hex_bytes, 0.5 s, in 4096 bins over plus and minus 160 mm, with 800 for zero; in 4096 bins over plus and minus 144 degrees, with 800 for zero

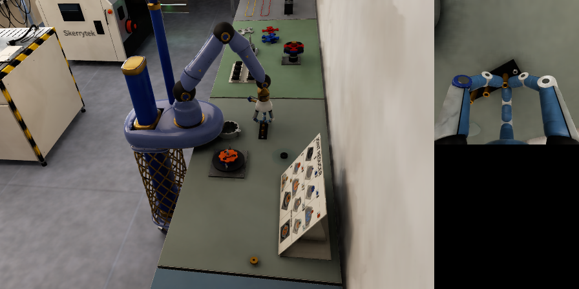R 139 1220 1597, 0 100 0, 94 0 35, 9, tips 0 -15 133, 10 5 134, -10 6 134. Base. Camera 1249, -6 65 76, 100 9 0

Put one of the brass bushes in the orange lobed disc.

7D37B84768048047EAFFF8008567D27AB7C97BA8557C87BB800800800
